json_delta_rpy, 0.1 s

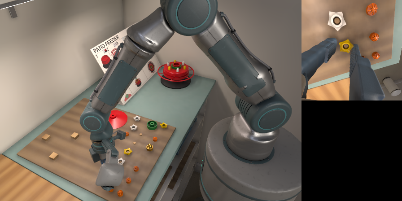R 409 311 22, -13 7 -99, -86 50 15, 34. Base. Camera 64 645 694, 39 -69 -61, -88 -48 -1

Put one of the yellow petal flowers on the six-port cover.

{"arm": {"grip": 0.30}}
